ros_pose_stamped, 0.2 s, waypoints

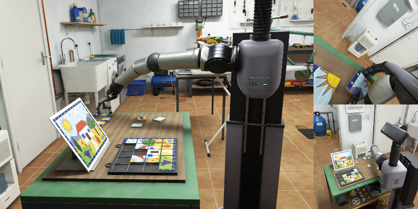R -32 -789 825, 0 0 -100, -11 -99 0, 63, tips 13 2 105, 20 77 105, 5 77 105, -8 34 55. Base. Camera 1198 -40 1266, -91 -32 -27, -33 94 -4
pose: {position: {x: -0.0318, y: -0.7894, z: 0.8248}, orientation: {x: -0.998, y: 0.057, z: -0.001, w: 0.001}}
gripper: {position: 0.0626}
thumb: {thumb_x: 0.0125, thumb_y: 0.0017, thumb_z: 0.1046}
index: {index_x: 0.0197, index_y: 0.0767, index_z: 0.1053}
middle: {middle_x: 0.0054, middle_y: 0.0771, middle_z: 0.1053}
ring: {ring_x: -0.0084, ring_y: 0.0336, ring_z: 0.0553}
base: {forward: 0.0000, left: 0.0000, turn_left: 0.000}

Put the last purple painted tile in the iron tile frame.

pose: {position: {x: -0.0316, y: -0.7896, z: 0.8242}, orientation: {x: -0.998, y: 0.061, z: 0.000, w: -0.002}}
thumb: {thumb_x: 0.0126, thumb_y: 0.0017, thumb_z: 0.1047}
index: {index_x: 0.0197, index_y: 0.0767, index_z: 0.1052}
middle: {middle_x: 0.0053, middle_y: 0.0775, middle_z: 0.1052}
ring: {ring_x: -0.0082, ring_y: 0.0340, ring_z: 0.0551}
base: {forward: -0.0001, left: -0.0001, turn_left: 0.000}
